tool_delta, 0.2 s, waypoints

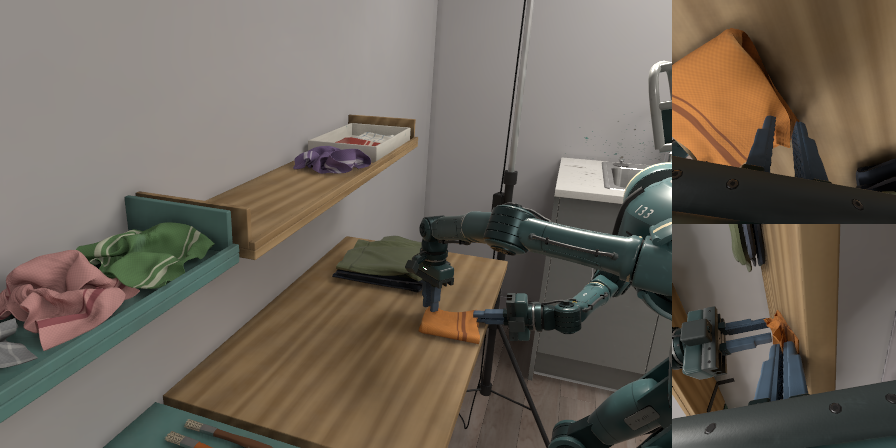R 368 693 1258, -92 18 34, 20 98 2, 3. L 250 676 1289, 1 100 0, -49 0 87, 20. Base. Camera 1509, 0 33 94, 100 -1 0

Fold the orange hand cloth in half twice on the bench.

R500500500500500500498 L501500489500500496506 B500500500
